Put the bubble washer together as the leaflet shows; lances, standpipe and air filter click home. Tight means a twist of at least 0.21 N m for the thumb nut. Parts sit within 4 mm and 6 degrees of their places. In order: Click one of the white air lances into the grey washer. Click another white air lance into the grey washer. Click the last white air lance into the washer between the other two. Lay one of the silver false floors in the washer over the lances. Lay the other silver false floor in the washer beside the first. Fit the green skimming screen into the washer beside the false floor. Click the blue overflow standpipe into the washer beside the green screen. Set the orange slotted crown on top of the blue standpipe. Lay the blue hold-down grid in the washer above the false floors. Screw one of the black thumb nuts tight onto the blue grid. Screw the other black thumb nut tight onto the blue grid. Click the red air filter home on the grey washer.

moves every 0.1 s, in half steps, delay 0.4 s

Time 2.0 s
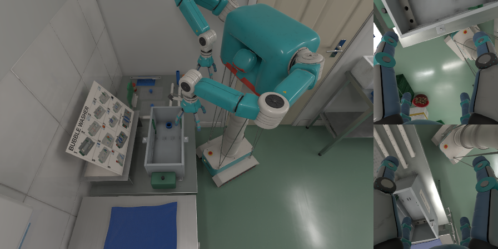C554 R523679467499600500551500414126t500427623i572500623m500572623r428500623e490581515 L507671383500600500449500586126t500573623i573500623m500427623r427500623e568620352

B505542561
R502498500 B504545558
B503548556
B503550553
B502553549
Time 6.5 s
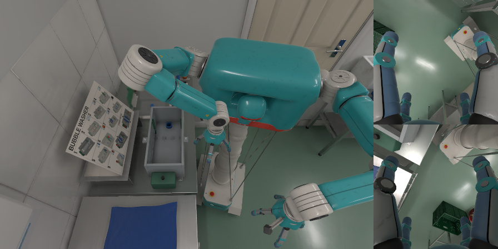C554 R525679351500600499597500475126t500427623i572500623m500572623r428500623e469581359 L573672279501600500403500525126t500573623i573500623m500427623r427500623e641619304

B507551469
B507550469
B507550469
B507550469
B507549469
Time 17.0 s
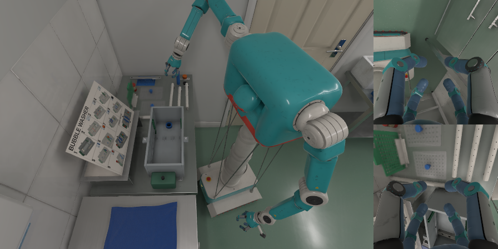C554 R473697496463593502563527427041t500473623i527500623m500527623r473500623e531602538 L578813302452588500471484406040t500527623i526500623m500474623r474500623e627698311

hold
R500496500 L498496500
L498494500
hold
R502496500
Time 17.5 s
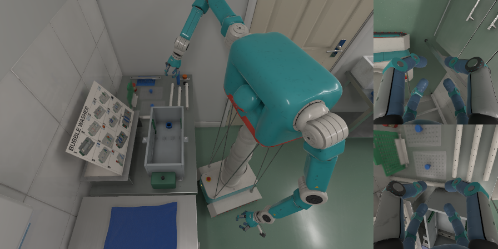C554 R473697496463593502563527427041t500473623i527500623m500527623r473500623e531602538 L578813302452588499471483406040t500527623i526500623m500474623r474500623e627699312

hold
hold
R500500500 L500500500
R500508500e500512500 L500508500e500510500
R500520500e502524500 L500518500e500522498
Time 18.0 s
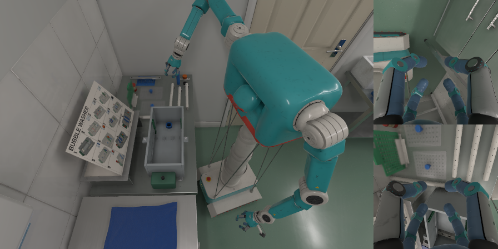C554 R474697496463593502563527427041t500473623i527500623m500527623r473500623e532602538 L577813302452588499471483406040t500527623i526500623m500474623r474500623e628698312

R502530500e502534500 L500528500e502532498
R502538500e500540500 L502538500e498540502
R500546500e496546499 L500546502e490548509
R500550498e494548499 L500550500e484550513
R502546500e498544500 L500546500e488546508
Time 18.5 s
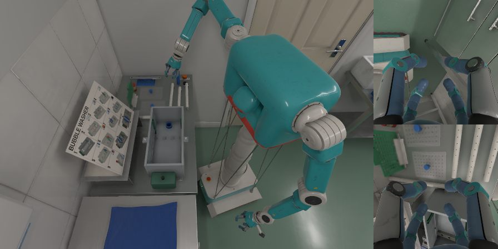C554 R473700496463593502563527427041t500473623i527500623m500527623r473500623e532605538 L578816302452588499471483406040t500527623i526500623m500474623r474500623e627701312

R502540500e500542500 L500540500e497542504
R500536500e502542500 L500538500e500542502
R502540500e500542500 L500540500e498542502
R500538500e502542500 L500538500e500542498
R498538500e500542500 L500538500e502542498
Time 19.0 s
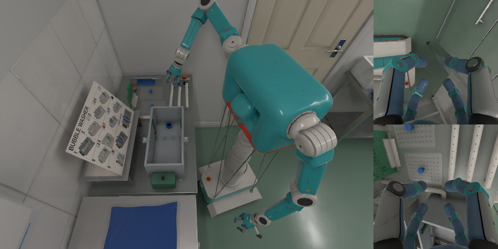C554 R473713496463593502563527427041t500473623i527500623m500527623r473500623e531617538 L578829302452588499471483406040t500527623i526500623m500474623r474500623e625713314

R502542500e500542500 L502540500e500542502
R500538500e500540500 L500538500e500542500
R502538500e502540500 L500538500e500540500
R500538500e502542500 L500540500e500542500
R500542500e500544500 L500542500e498544502
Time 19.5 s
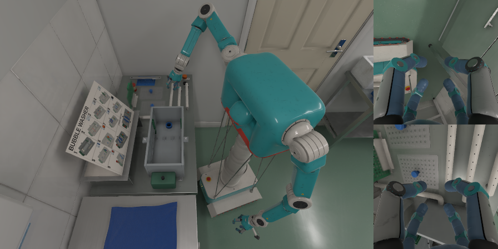C554 R473724496463593502563527427041t500473623i527500623m500527623r473500623e531628538 L578840302452588499471483406040t500527623i526500623m500474623r474500623e625724314

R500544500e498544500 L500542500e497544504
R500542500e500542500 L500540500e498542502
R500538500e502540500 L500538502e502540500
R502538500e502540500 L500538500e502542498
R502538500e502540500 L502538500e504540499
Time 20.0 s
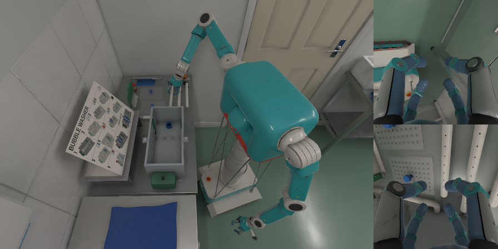C554 R473736496463593502563527427041t500473623i527500623m500527623r473500623e531639538 L578852302452588499471483406040t500527623i526500623m500474623r474500623e625736314

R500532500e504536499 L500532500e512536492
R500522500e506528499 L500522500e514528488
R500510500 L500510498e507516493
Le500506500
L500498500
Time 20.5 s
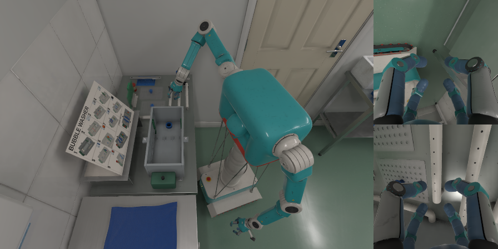C554 R474747496463593502563527428041t500473623i527500623m500527623r473500623e531651537 L578863302452588499471483406040t500527623i526500623m500474623r474500623e626747314

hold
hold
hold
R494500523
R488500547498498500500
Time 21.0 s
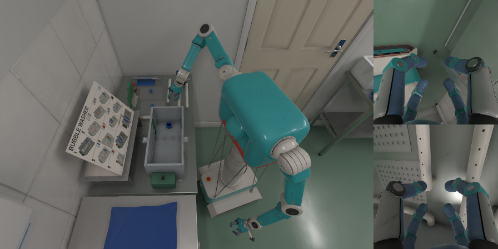C554 R473749496462593502563527428041t500473623i527500623m500527623r473500623e531654537 L578865302452588499471483406040t500527623i526500623m500474623r474500623e628751312

R486500559
R484498558
R486498548500500502500
R489500539
R494500521
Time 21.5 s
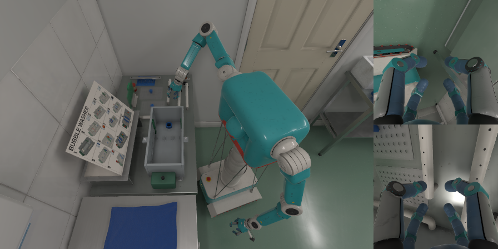C554 R472749503463593501564526428041t500473623i527500623m500527623r473500623e533653538 L578865302452588499471483406040t500527623i526500623m500474623r474500623e628751312

hold
hold
hold
R492516499
R484534497502498500500
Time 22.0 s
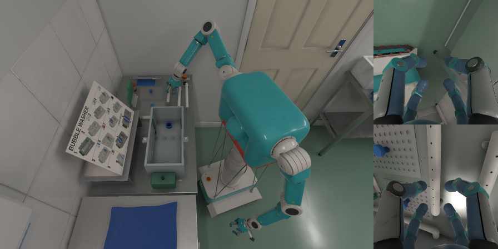C554 R469750512462593500564526428041t500473623i527500623m500527623r473500623e536651538 L578865302452588499471483406040t500527623i526500623m500474623r474500623e628751312

R482542497
R486534498
R494518499
R498504500
hold
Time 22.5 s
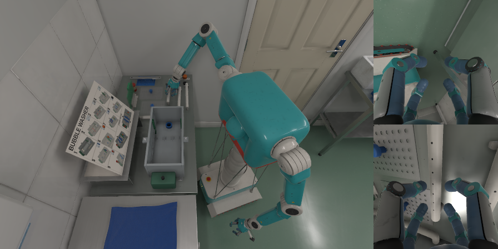C554 R468753512462593501564527428041t500473623i527500623m500527623r473500623e533654538 L578865302452588499471483406040t500527623i526500623m500474623r474500623e628751312

hold
R500496502500502498500t500508500i492500500m500491500r509500500
Rt500511500i488500500m500488500r512500500
Rt500511500m500488500r512500500
Rt500506497i489500495m500489495r511500495
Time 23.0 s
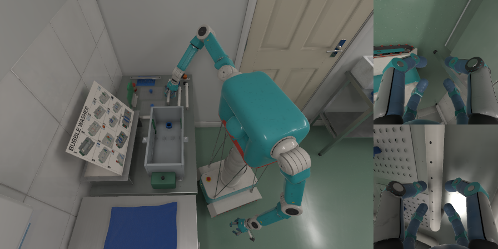C554 R466758512462593501565527429041t500473623i527500623m500527623r473500623e529658538 L578865302452588499471483406040t500527623i526500623m500474623r474500623e628751312

Rt500517489i474500482m500473482r526500482
Rt500527480i462500468m500462467r538500468
R498492498t500528479i462500468m500462467r538500467
R499464492t500524483i465500472m500465471r535500472
R499430484t500518489i471500480m500471479r529500480
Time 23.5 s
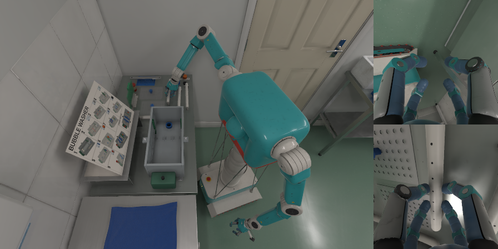C554 R466758512463593502564527428027t500480623i520500624m500520624r480500624e529657538 L578865302452588499471483406040t500527623i526500623m500474623r474500623e628751312

R500404464t500517490i472500481m500471480r528500481
R500390441
R498388425498498500500
R498392416t500521488i468500477m500468476r532500477
R497394412t500520488i469500478m500469477r531500478
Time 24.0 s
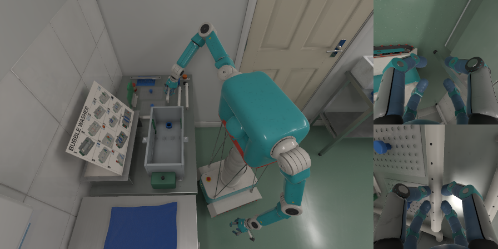C554 R465748509463593502564527428023t500482621i518500622m500519622r482500622e532654538 L578865302452588499471483406040t500527623i526500623m500474623r474500623e628751312

R497400410i468500477m500468476r532500477
R497416398500498498500t500523484i465500472m500465471r535500472
R495438384t500526482i463500468m500462467r538500468
R493466373500498500500t500524484i465500471m500464470r535500471e385534448
R494488369t500518490i471500480m500470479r529500480
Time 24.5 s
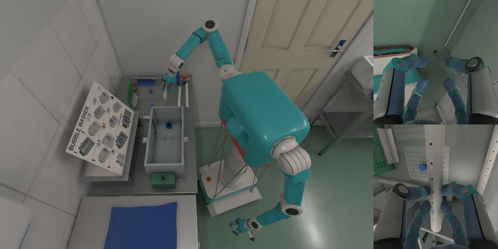C554 R464719488463593501564526428023t500482621i518500622m500519622r482500622e534650537 L578865302452588499471483406040t500527623i526500623m500474623r474500623e628751312

R494496365t500517491i472500481m500471480r528500481
R495498363t500517490
R494498365498498500500 L500498500
R494500365
R496500366e436510374
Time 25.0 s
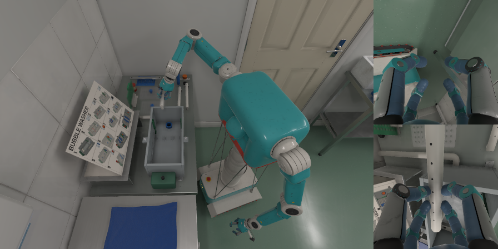C554 R462708459463593500565526429023t500482621i518500622m500519622r482500622e509658526 L578865302452588499471483406040t500527623i526500623m500474623r474500623e628751312

R495500363e450506366
R495504363t500519489i470500479m500469478r530500479e464506366
R496508367
R498510382498498502500t500522486i467500474m500466473r533500474
R497510400t500524484i464500470m500463469r536500470
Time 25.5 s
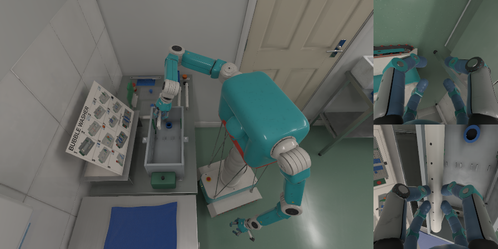C554 R460709418463593499565525429023t500482621i518500622m500519622r482500622e484664494 L578865302452588499471483406040t500527623i526500623m500474623r474500623e628751312

R497508422t500526483i463500468m500462467r538500468
R499506443
R501500470t500523485i465500471m500464470r535500471
Rt500517490i471500480m500470479r529500480
Ri472500481m500471480r528500481
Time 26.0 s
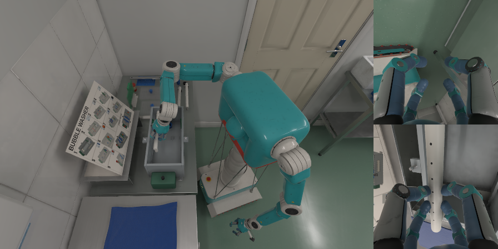C554 R458712386462593498566525429023t500482621i518500622m500519622r482500622e479666461 L578865302452588499471483406040t500527623i526500623m500474623r474500623e627751313

hold
R500502500
R496524499
R492550499
R490570498
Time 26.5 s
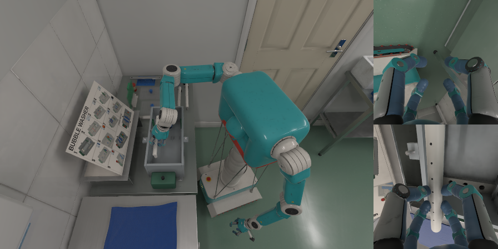C554 R458713380462593498566525429023t500482621i518500622m500519622r482500622e480667453 L578865302452588499471483406040t500527623i526500623m500474623r474500623e627751313

R488578496
R490580496498500500500
R492580499496502499500
R498576500496502499500
R500570500496500499500
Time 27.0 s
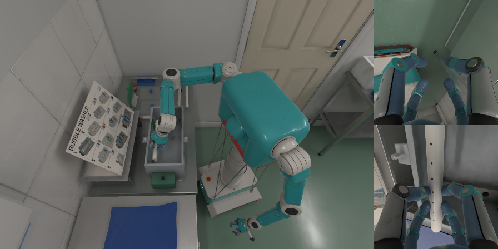C554 R456725380462593498566525429023t500482621i518500622m500519622r482500622e479672453 L578865302452588499471483406040t500527623i526500623m500474623r474500623e627751313

R502554502e502524500
R502538502e502516500
R502518500
hold
hold
